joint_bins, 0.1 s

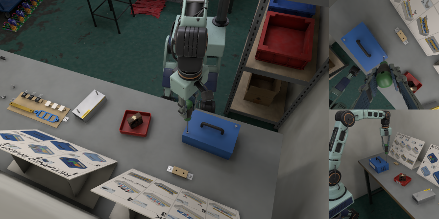R joints -8 28 -6 73 3 80 126, 578 36 248, 0 1 -100, 83 -56 0, 30. Torso joints 279. Base. Camera 976 63 875, -52 -14 -84, -18 98 -5

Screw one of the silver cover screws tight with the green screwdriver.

133 129 136 127 125 129 87 0 128 128 128 128
